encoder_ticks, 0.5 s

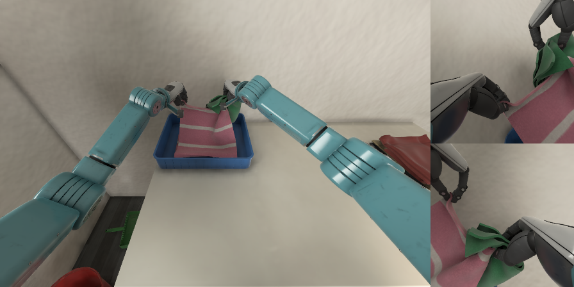R joints 82 11 -59 60 24 -45 39, 772 -50 210, 48 12 -87, 84 21 50, 7, tips 15 36 124, 20 59 126, 3 57 126. L joints 66 13 -32 70 19 -44 17, 772 130 203, 56 -14 -82, -79 20 -57, 0, tips 13 -45 122, 22 -55 125, 5 -53 124. Torso joints 259. Base. Head 0 42. Camera 171 0 520, 74 0 -67, 0 -100 0
2976,2170,1373,2734,2321,1538,2490,7,15,36,124,20,59,126,3,57,126,2797,2199,1679,2841,2270,1551,2240,0,13,-45,122,22,-55,125,5,-53,124,259,0,0,2048,2048,2527

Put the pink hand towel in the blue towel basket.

2991,2107,1369,2564,2347,1642,2439,0,20,74,104,20,33,113,5,41,118,2822,2167,1669,2705,2287,1656,2206,1,20,-76,104,19,-30,113,5,-43,119,259,0,0,2048,2048,2527
